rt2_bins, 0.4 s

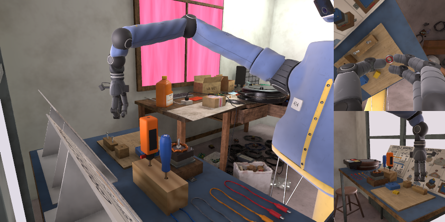R 845 -293 118, 1 0 -100, -14 -99 0, 10, tips 0 -19 158, 15 18 161, -15 9 159. Base. Camera 686 665 401, -6 -96 -26, -100 7 0

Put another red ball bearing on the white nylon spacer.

0 89 173 151 128 128 128 255 128 128 128 128 128 128 128 128 128 128 128 128
